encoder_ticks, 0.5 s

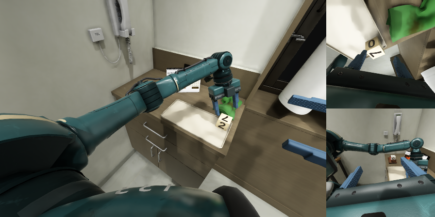R joints 19 31 8 131 -72 75 -39, 357 -120 279, 16 99 -7, 97 -14 18, 110. L joints 75 1 -56 48 77 -91 -99, 579 -34 92, -8 -41 -91, 65 -71 26, 76. Torso joints 361. Base. Head 27 43. Camera 104 37 455, 66 33 -68, 45 -89 0
2269,2396,2136,3535,1231,2899,1606,110,2897,2062,1416,2595,2921,1011,917,76,361,0,0,2048,2353,2533

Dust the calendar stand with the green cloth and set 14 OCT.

2269,2396,2136,3535,1231,2899,1607,110,2863,2100,1435,2671,2942,1018,1270,76,361,0,0,2048,2352,2532
